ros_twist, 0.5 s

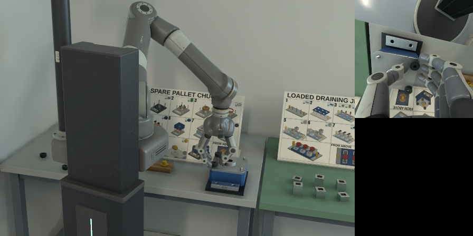R 345 -192 855, -1 3 -100, -38 93 4, 28, tips 0 -25 175, 30 22 177, 0 26 178, -30 22 177. Base. Camera -1125 -732 1575, 85 41 -34, 44 -90 3

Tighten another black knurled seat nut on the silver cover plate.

twist: {linear: {x: 0.003, y: 0.004, z: 0.007}, angular: {x: -0.01, y: 0.00, z: 2.02}}
gripper: {position: 0.034}
thumb: {thumb_x: 0.000, thumb_y: -0.005, thumb_z: 0.000}
index: {index_x: 0.000, index_y: 0.007, index_z: 0.002}
middle: {middle_x: 0.000, middle_y: -0.002, middle_z: -0.002}
ring: {ring_x: 0.000, ring_y: 0.007, ring_z: 0.002}
cmd_vel: {linear: {x: 0.000, y: 0.000}, angular: {z: 0.000}}
